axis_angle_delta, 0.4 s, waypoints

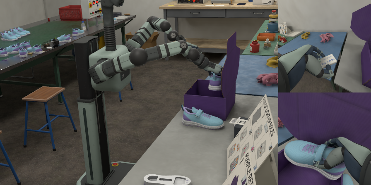R 678 -53 199, 10 51 -86, 99 -11 5, 56, tips 13 6 104, 19 76 106, 3 73 105, -11 74 102. L 502 261 211, 42 -41 -81, -71 -71 0, 18, tips 13 -16 90, 14 -58 91, 5 -37 56, -8 -35 50. Base. Camera 970 -2015 843, -33 88 -34, 94 33 -6

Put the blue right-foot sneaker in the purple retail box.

right position: -0.1 0.0 -9.4; rotation: -0.09 0.11 -0.99 0.5; gripper: 4.1; thumb: 0.1 3.3 -0.7; index: -0.1 -1.9 -0.1; middle: 0.0 -1.2 -0.2; ring: 0.0 -0.6 0.0
left position: 0.0 0.0 0.0; rotation: 1.00 -0.09 0.01 0.1; gripper: 1.7; thumb: 0.0 0.0 -0.1; index: 0.0 0.2 -0.1; middle: 0.0 0.0 0.0; ring: 0.0 0.0 0.0
base: 0.0 0.0 0.0
